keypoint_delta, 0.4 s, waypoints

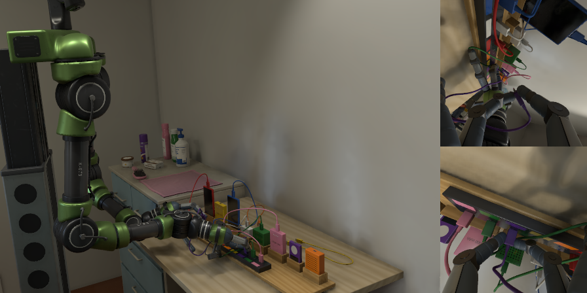R 42 699 1470, 69 64 33, -67 40 63, 58, tips 0 -19 145, 12 105 127, -12 5 141. L -94 618 1546, 96 16 -22, 25 -85 46, 50, tips 0 14 145, 12 -103 128, -12 -3 143. Base. Camera 748, -1 23 97, 100 5 0

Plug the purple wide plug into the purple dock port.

R501515501493501507516492487t500523493i500494506m500480488 L501500500496513494503488507t500496499i500500500m500506497 B500500500
